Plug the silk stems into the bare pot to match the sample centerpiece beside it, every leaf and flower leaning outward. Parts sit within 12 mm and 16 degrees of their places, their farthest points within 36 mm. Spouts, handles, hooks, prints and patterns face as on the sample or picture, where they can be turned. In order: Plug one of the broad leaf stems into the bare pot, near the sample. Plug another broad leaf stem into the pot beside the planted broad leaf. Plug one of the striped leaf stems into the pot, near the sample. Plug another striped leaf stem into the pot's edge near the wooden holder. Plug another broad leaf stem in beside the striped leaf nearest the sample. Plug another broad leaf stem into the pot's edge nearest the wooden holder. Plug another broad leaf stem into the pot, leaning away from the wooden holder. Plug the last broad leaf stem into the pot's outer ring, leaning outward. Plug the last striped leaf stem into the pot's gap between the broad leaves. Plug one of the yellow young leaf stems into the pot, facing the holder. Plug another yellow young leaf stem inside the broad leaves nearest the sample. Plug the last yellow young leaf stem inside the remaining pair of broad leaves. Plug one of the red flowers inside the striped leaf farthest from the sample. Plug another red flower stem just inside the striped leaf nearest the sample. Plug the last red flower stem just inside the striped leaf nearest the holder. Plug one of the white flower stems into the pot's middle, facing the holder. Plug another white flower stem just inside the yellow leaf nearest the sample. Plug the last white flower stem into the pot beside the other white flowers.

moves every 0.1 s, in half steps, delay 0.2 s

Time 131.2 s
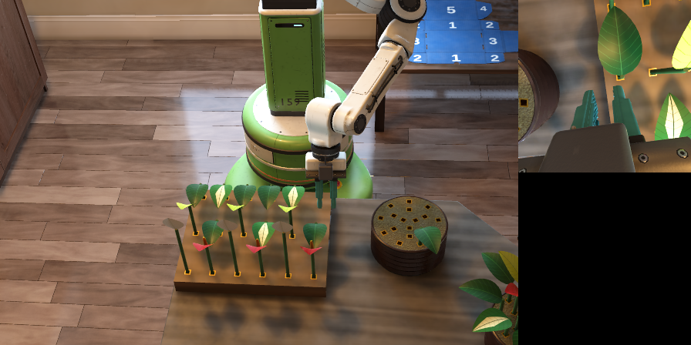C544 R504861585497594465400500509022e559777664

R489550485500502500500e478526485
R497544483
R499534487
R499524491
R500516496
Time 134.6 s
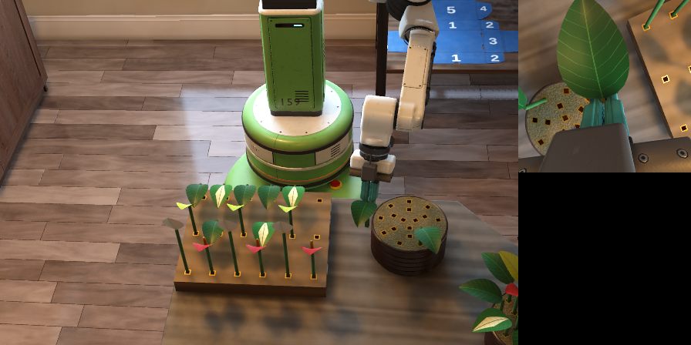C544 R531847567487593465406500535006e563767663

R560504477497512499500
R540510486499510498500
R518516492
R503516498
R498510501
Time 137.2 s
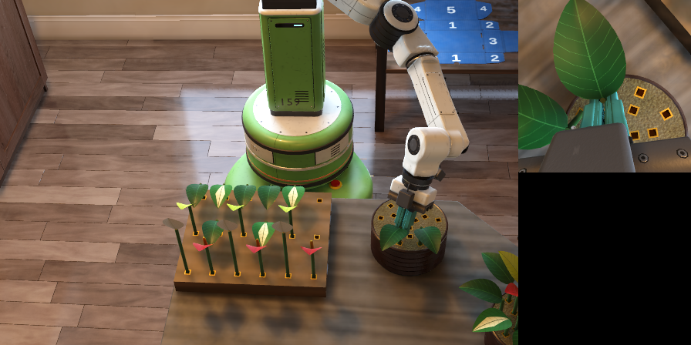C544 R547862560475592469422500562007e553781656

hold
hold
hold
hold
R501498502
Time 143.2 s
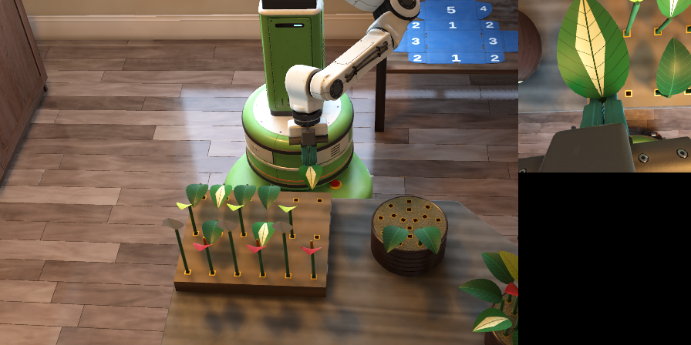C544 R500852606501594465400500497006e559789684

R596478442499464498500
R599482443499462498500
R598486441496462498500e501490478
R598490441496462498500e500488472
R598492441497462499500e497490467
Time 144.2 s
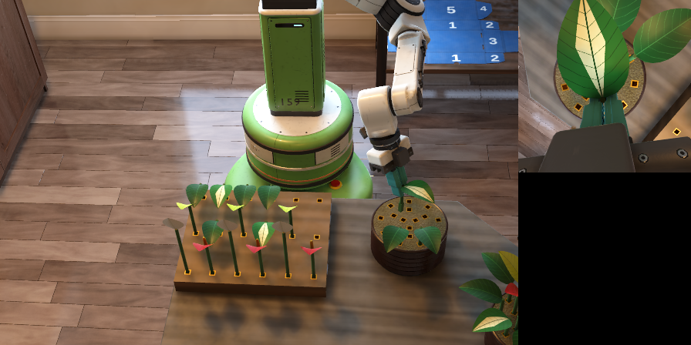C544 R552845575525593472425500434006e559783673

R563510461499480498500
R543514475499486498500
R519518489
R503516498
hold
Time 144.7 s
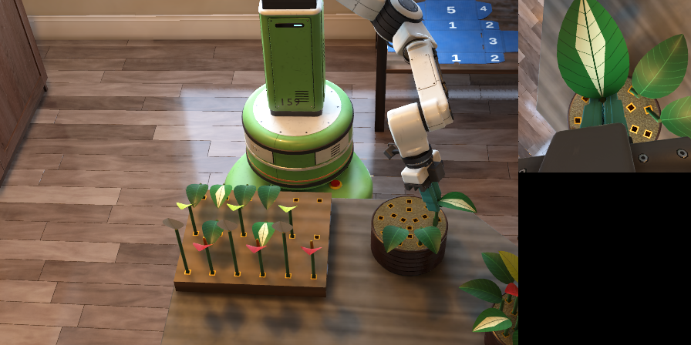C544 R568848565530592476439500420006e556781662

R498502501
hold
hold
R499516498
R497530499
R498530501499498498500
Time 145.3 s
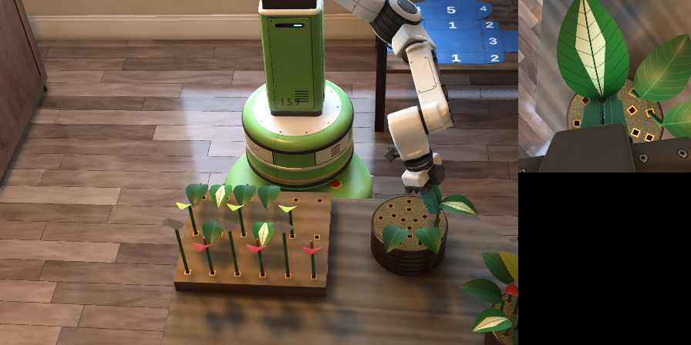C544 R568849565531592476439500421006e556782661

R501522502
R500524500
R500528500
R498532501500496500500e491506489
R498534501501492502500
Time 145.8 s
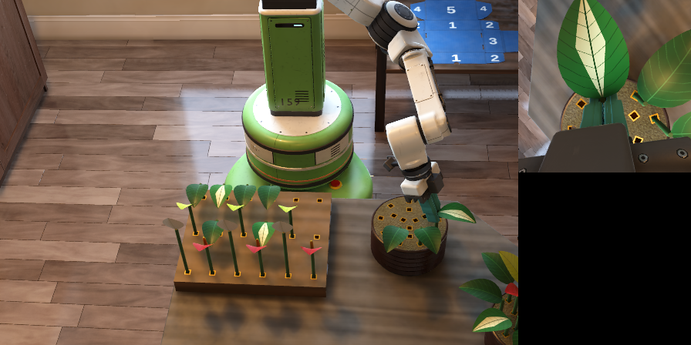C544 R568857565532592476440500420006e553785661

R499530498501486502500
R499524498501480502500
R499518498500478500500
R500516500500482500500
hold
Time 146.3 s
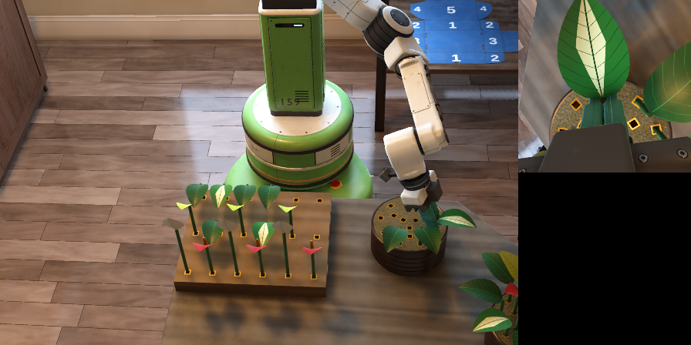C544 R568863565534592480450500413006e551786657

R500514500501496502500
hold
hold
R498508501501514502500
R498504501501528502510
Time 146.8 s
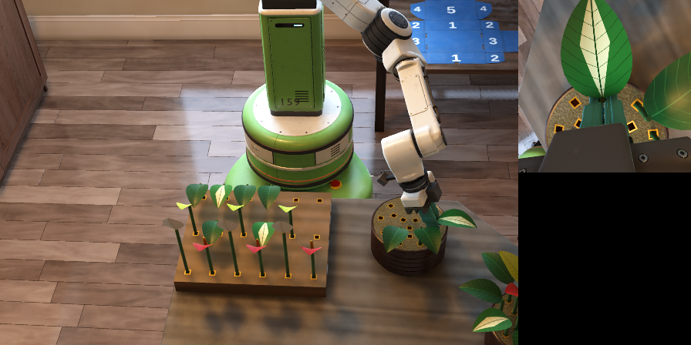C544 R568863565536592482456500410007e549787655

R499504503501522502509
hold
R497504502501502502500
hold
R500498500
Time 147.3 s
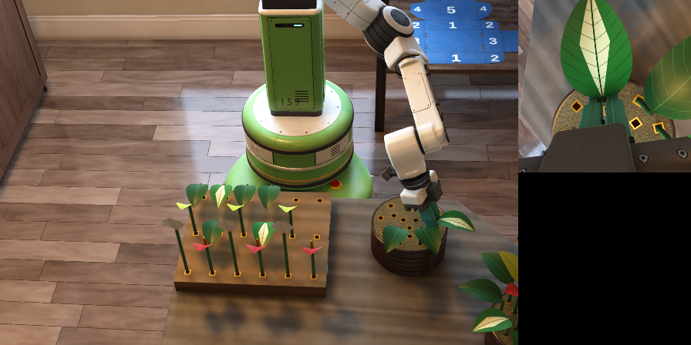C544 R568863565533592478444500417009e551787658

R500496500500502500500
R498490501500506500500
R494480506500510500500
R491470508500508500500
R487464510e518486515
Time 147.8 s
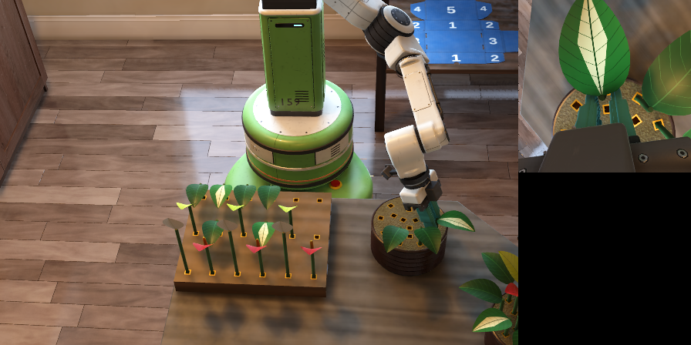C544 R568862565532592477442500419016e551787659

R484456512
R481450515500500500506
R460454523500504500500
R439464535500508500500
R420476541500512500500e510504533
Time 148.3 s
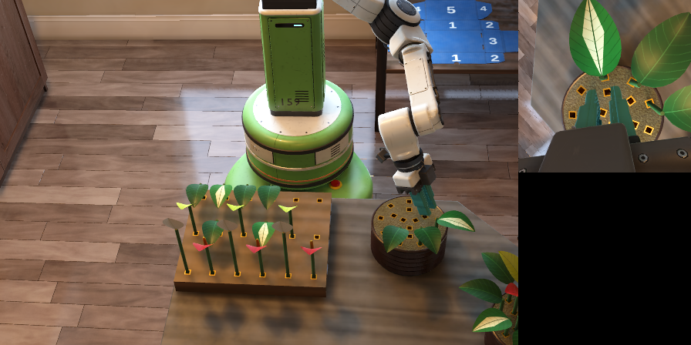C544 R563851569531592476439500421016e556784664

R409484546501516502500e506506531
R401490548501520502500e503510529
R397494550503522501500e501514525
R395500551503526501500e498514520
R397504550503528501500e496514516
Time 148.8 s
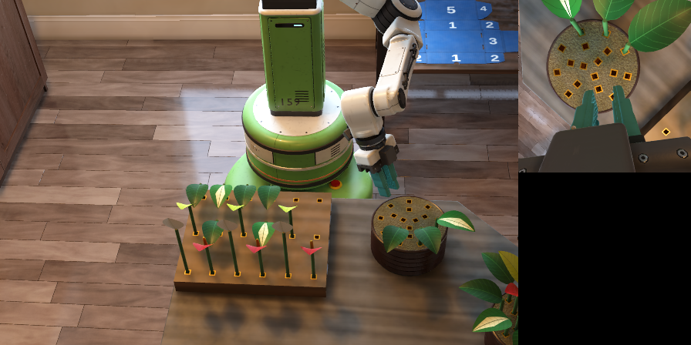C544 R540845580527592472428500430022e558786672

R397508550501528502500e494512510
R396510548501528502500
R396510548504530502500
R396510548503532501500
R396512548503532501500e488514486
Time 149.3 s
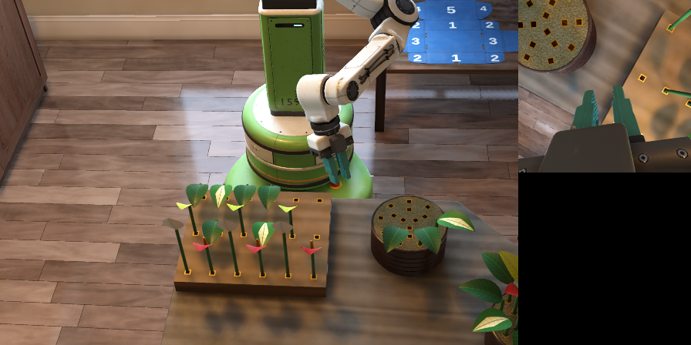C544 R512847594519592467413500451022e557789676

R396514548503532501500e484514479
R396518548501530502500e479518475
R396518548501530502500
R398520547503530501500
R397522546503528501500
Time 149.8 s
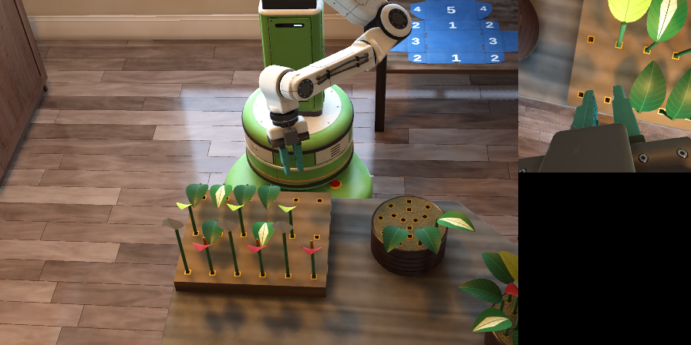C544 R485851607508593464402500478022e552794672

R397526546503526501500
R398528543500524500500
R403532540500520500500
R409538534501518502500
R423542526503514501500
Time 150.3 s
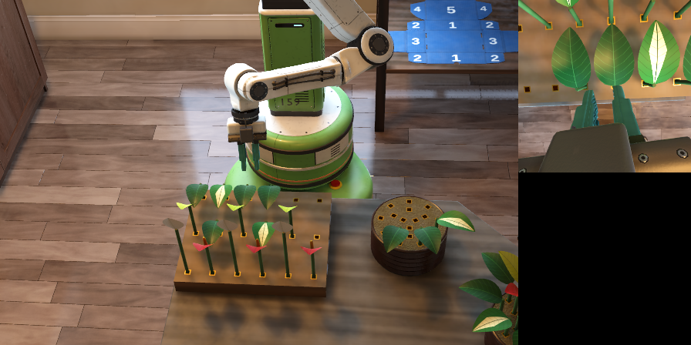C544 R457857619499594465400500503022e540803663

R438544517500510500500
R462548501500506500500
R486548487
R498542485
R500534488
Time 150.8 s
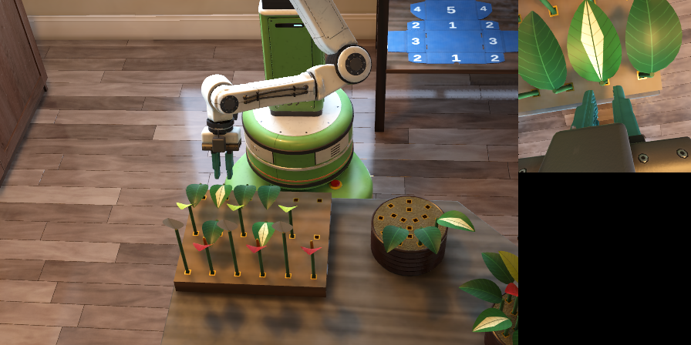C544 R441870623496594466401500512022e526811659

R499526491
R499516491
R500508496
hold
hold
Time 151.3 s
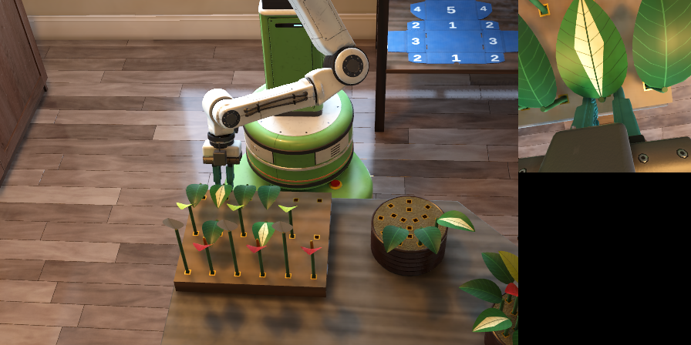C544 R441877620496594466401500512022e525812659

hold
R500498500500500500478
hold
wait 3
R500500500
hold
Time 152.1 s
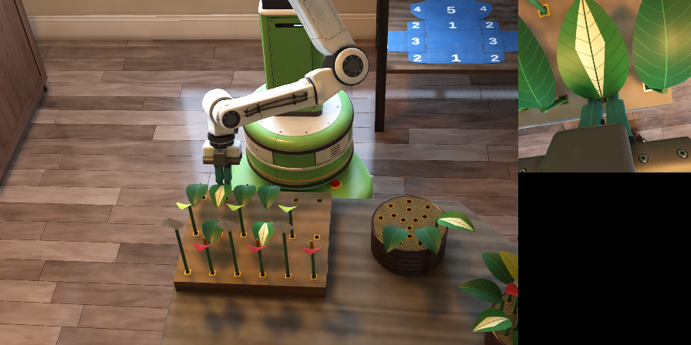C544 R441877620496594466401500512008e525812659

hold
R500494500
R500484500
R498470501
R498456501
R499444498
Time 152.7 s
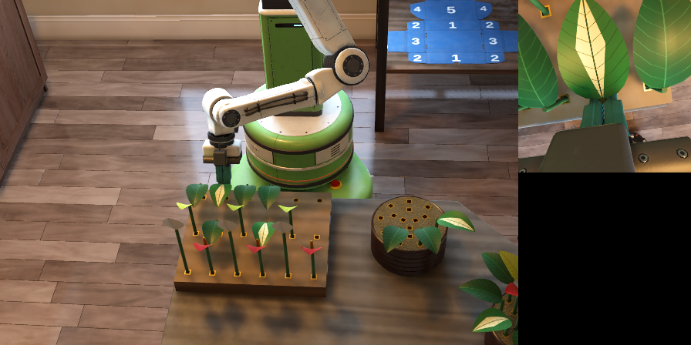C544 R441876620496594466401500512006e525812659

R499436498e504486484
R511432498500502500500
R528428496500508500500
R549428488498512501500
R565434481497516499500
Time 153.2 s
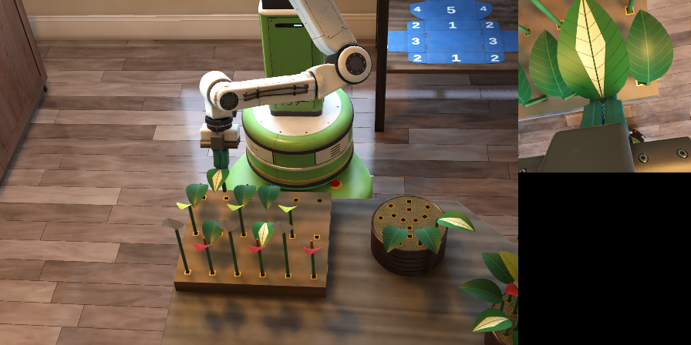C544 R442861620495594466401500513006e527809656

R579446473499522498500
R587456463500526500500
R593464458500528500500
R596472454498528501500
R596480450498530501500
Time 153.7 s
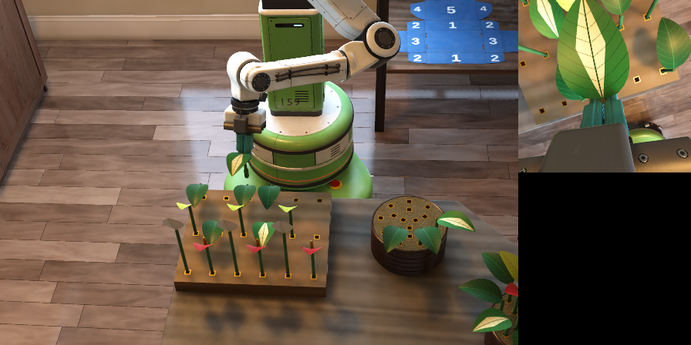C544 R460845614489594466405500530006e546793657

R596488450498532501500
R595492448498534501500
R596496447498536501500
R595498445498536501500
R594502446498534501500
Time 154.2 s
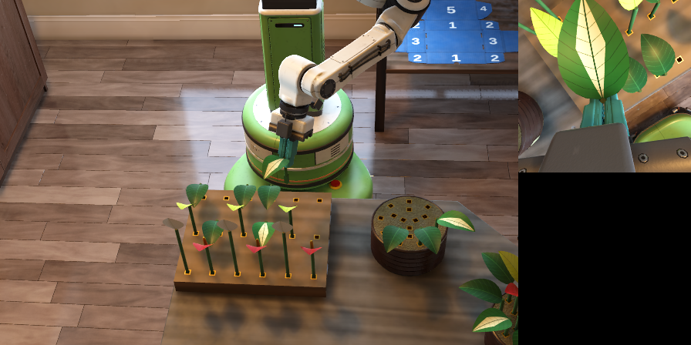C544 R485840600479593470417500556006e563772667

R594504446498534501500
R594508446498534501500
R594510446497532499500
R592512447497528499500
R590514448498526501500e485512470
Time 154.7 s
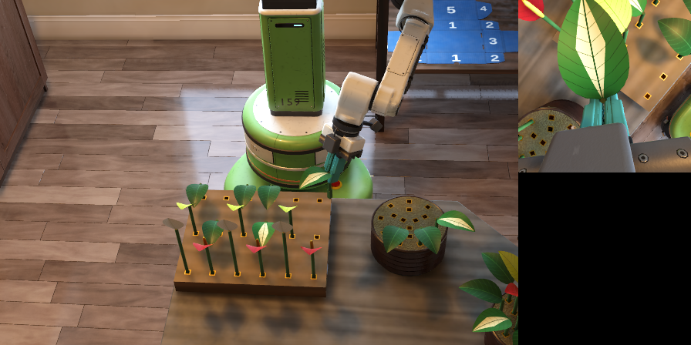C544 R511840585469592477438499579006e566766670

R585516451500524500500
R574518455499520498500
R561520465499514498500
R542522476499510498500
R519522489
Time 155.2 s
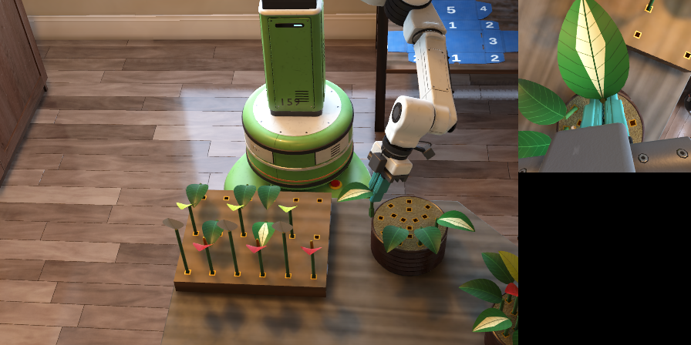C544 R534844572464592484458499591006e561770661

R503518498
hold
hold
hold
R501514502
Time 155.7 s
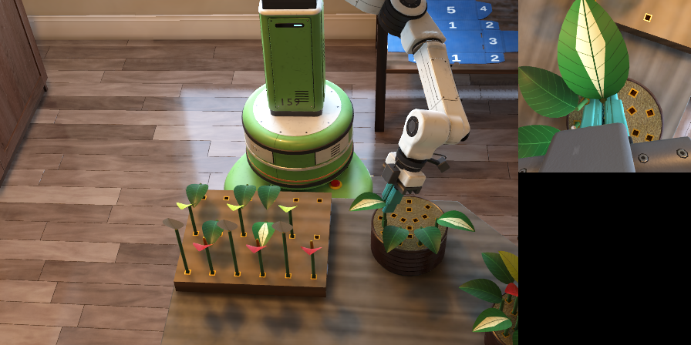C544 R539849569464592485462500593006e558773657

R501528502500498500500
R500530500
R500524500e494508494
R500524500
R500528500
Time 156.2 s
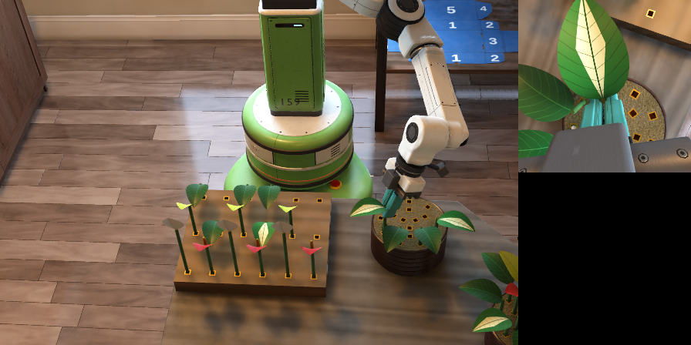C544 R539854569464592485461500592006e557775657

R501532502500504500500
R501534502500510500500
R498530501501516497500
R498522501501520497500
R497518499501520497500
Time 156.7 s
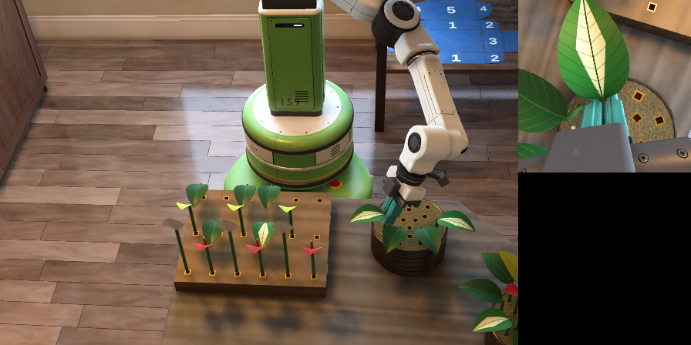C544 R540861569462591486466500594006e554779655

R498516501500518500500
R498514501500512500500
hold
hold
R501508502501486497500
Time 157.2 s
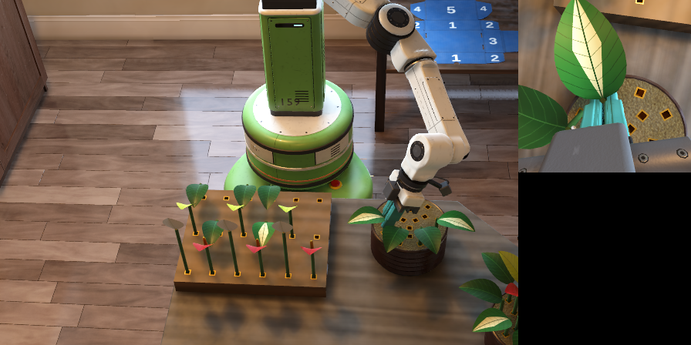C544 R539862569460591492479500598006e550780650

R501502502501472497510
R501502502499478498500
R501502502
hold
hold
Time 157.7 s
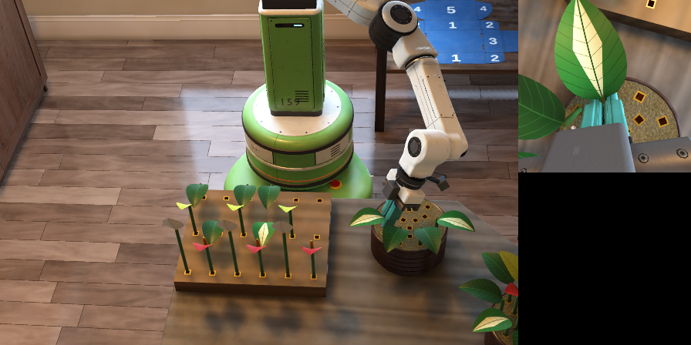C544 R539862569462591487467500594006e553780653

hold
R500496500500498500500
R504490502500494500500e510488506
R507480505500490500500
R510472506502492499500
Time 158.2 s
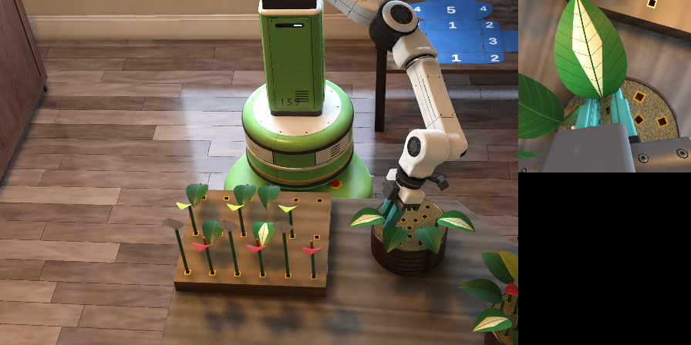C544 R540862569462592486466500594016e553780654

R513464506
R517454506
R518450511500498500506
R504454519500494500500
R484464528500490500500
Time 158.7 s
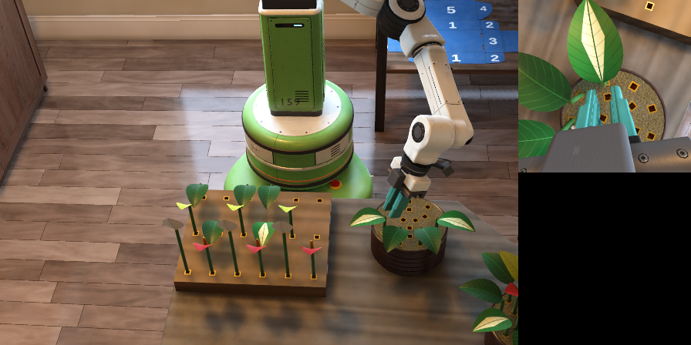C544 R543853570464592485461500592016e557775657

R468472537500484500500e529480550
R454480545500478500500e527482556
R442488552500474500500e524486558
R431494556502470499500
R423500558502468499500
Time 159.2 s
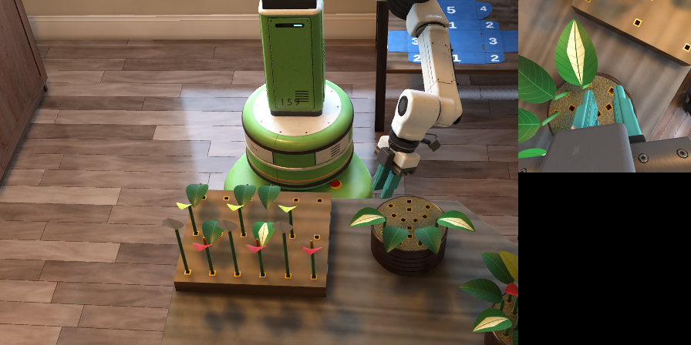C544 R536845580467592480448500586022e565770669

R418506559500466500500
R415510561503464501500e508496526
R411514563503462501500
R410518561503462501500
R409522559503462501500
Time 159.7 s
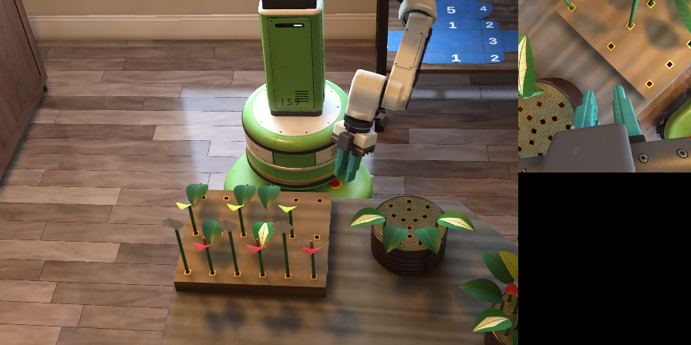C544 R515846595476593472425500566022e568768680

R411526558502462499500
R414528554502464499500
R418532550502466499500
R420536546503468501500
R427540542503470501500
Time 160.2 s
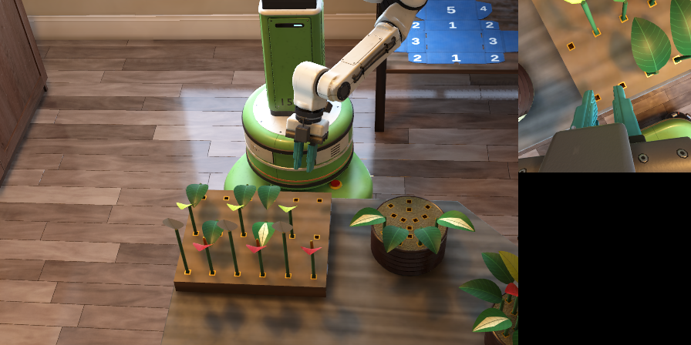C544 R493852610486593467408500540022e563781683

R437542534502474499500
R448544523502480499500
R459546512500486500500
R477550500
R491550489
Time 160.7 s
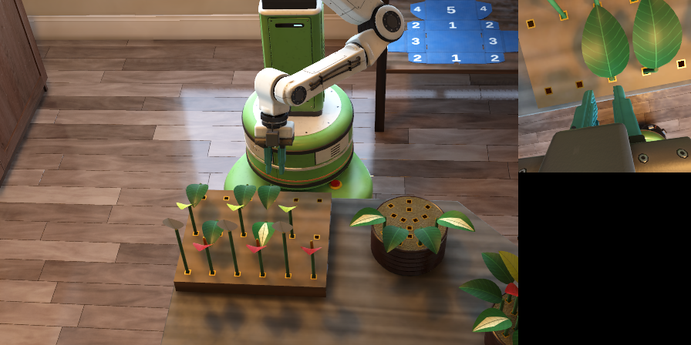C544 R474864620495594466401500514022e549801683

R498542485
R499534487
R499524491
R499516494
R498508497
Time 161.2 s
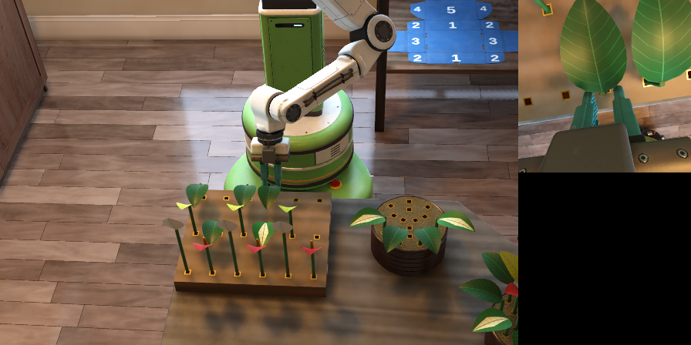C544 R472876617496594465401500512022e544806682

hold
hold
hold
R500500500500500500478
hold
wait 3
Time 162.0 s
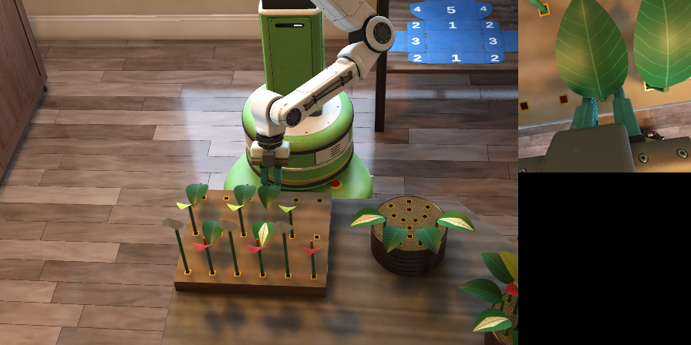C544 R472877616495594465401500513022e543807682

R500498500
hold
hold
R500494500
R500484500
R500470500
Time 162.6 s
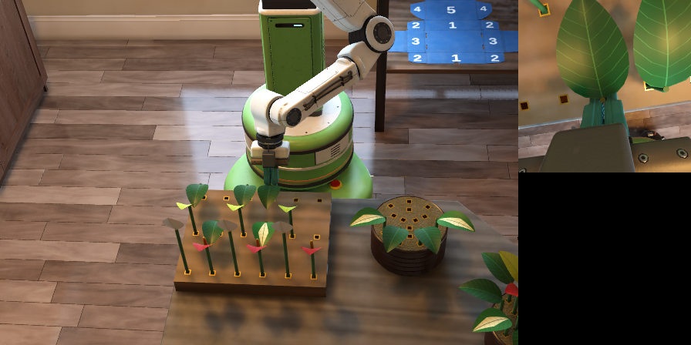C544 R472877616495594465401500513006e543807682

R502456499
R499444498
R499436498
R509436495500490500500
R522440490500476500500
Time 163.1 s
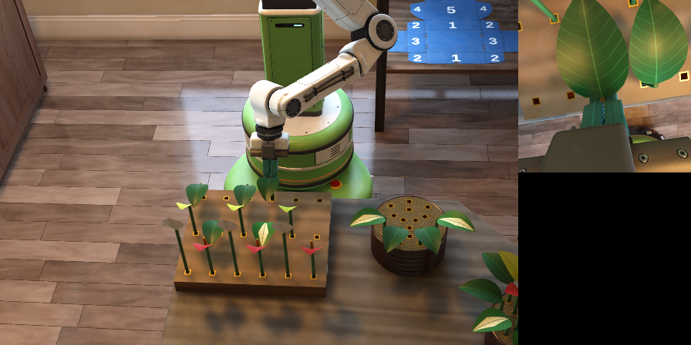C544 R472870616495594465401500513006e545805681

R537446484500466500500
R551454480499462498500
R564460475497460499500
R571464471497460499500
R580468466500460500500
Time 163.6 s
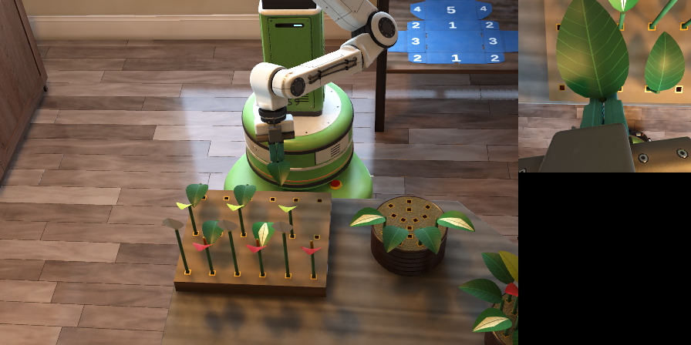C544 R479853613503594465400500491006e545805681

R586474464500462500500
R594478462499462498500
R597480460499462498500
R601484458497462499500
R603488459497462499500
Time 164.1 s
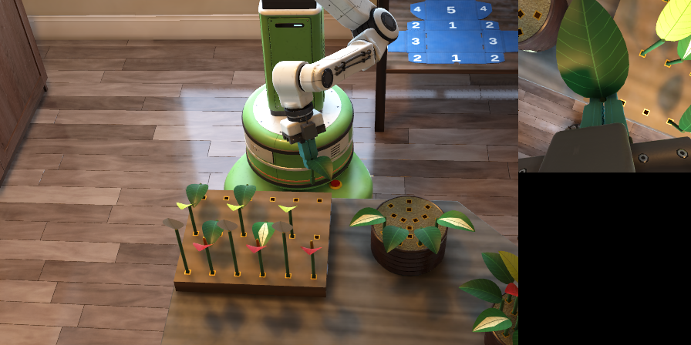C544 R501845604516593468410500455006e546805684

R603490459499460498500
R602492457499460498500
R602496460498462497500e507484475
R602498460498462497500e510480473
R597500460499462498500e507482468
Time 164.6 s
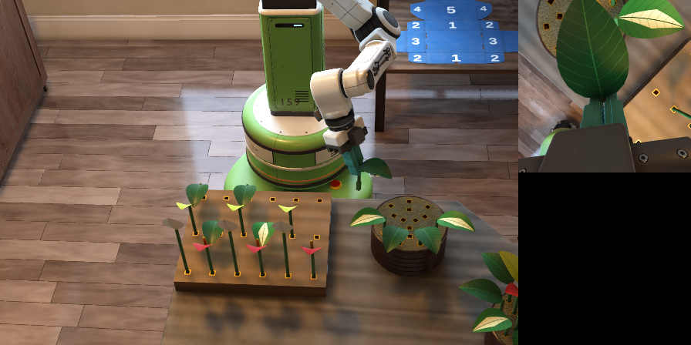C544 R526842593526593474430500429006e547803681

R592502463499462498500e505484465
R587504466499462498500e504482463
R582506469499462498500e502480460
R572510472499462498500e499482459
R562512476498462497500e497482458
